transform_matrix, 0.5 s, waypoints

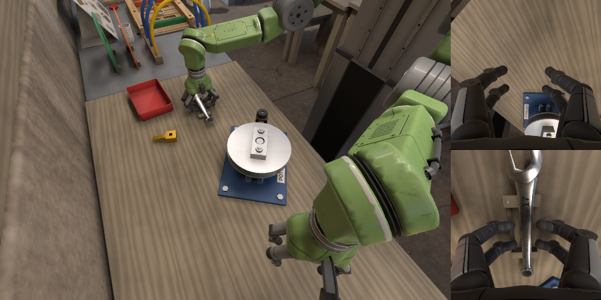R 397 -295 807, 0 0 -100, -100 7 0, 30, tips 18 -23 131, 18 23 131, -18 23 131, -18 -23 131. L 469 317 976, 0 0 -100, 78 -63 0, 62, tips 18 39 147, 18 -39 146, -18 -39 146, -18 39 146. Base. Camera 631 332 1416, -29 -52 -80, -88 48 0
right matrix: -0.067 -0.998 0.001 0.397 -0.998 0.067 0.002 -0.295 -0.002 0.000 -1.000 0.807; gripper: 0.030; thumb: 0.018 -0.023 0.131; index: 0.018 0.023 0.131; middle: -0.018 0.023 0.131; ring: -0.018 -0.023 0.131
left matrix: 0.628 0.778 0.000 0.469 0.778 -0.628 0.000 0.317 0.000 -0.001 -1.000 0.976; gripper: 0.062; thumb: 0.018 0.039 0.147; index: 0.018 -0.039 0.146; middle: -0.018 -0.039 0.146; ring: -0.018 0.039 0.146
base: 0.000 0.000 0.000

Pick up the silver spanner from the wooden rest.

right matrix: -0.067 -0.998 0.000 0.397 -0.998 0.067 0.002 -0.296 -0.002 0.000 -1.000 0.807; gripper: 0.015; thumb: 0.018 -0.016 0.131; index: 0.018 0.014 0.131; middle: -0.018 0.014 0.131; ring: -0.018 -0.014 0.131
left index: 0.018 -0.039 0.147; middle: -0.018 -0.039 0.147; ring: -0.018 0.039 0.147
